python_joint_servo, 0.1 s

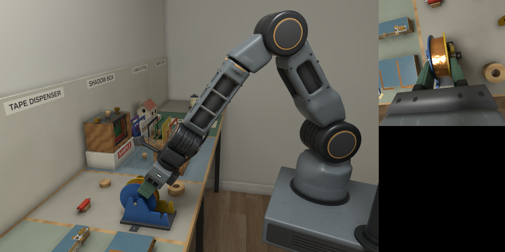R joints -32 26 119 95 -10 100, 498 238 958, 56 15 -82, 26 -97 -1, 37. Torso joints 539. Base. Camera 110 750 1361, 42 -85 -33, -90 -45 0
arm.servo_j([-0.560, 0.460, 2.073, 1.654, -0.167, 1.739])
arm.gripper.move(0.037)
torso.move(0.539)
base.move(0.000, 0.000, 0.000)

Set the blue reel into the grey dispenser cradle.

arm.servo_j([-0.559, 0.460, 2.073, 1.655, -0.165, 1.739])
arm.gripper.move(0.047)
